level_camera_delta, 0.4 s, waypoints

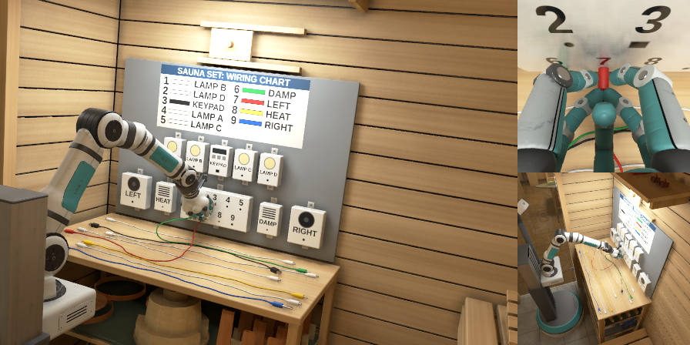R -154 518 1863, 25 74 62, 32 54 -77, 18, tips 0 -24 147, 24 -8 147, 4 4 145, 13 -17 93, -7 -2 145. Base. Camera 609, 2 17 98, 99 -11 0

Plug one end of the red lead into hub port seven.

R500500500500501500507t500499501i500500500m506509501r500500500l490497501 B500500500
